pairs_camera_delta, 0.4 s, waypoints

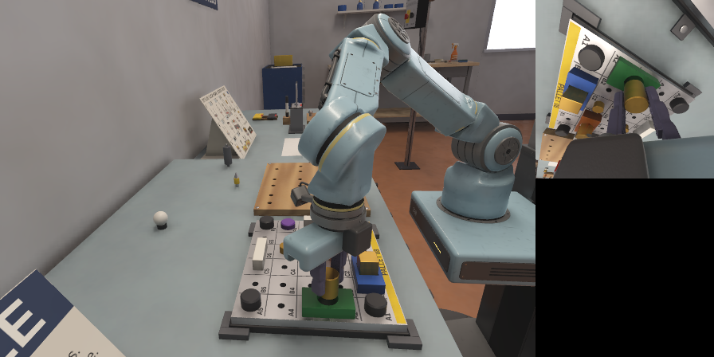R 93 134 452, 4 92 38, -78 27 -57, 27. Base. Camera 359, -5 -92 -38

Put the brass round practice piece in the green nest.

position x=-1 y=+8 z=+4 rotation rx=+0.3 ry=+0.4 rz=-0.2 grip=-10 | base forward=+0 left=+0 turn_left=+0.0
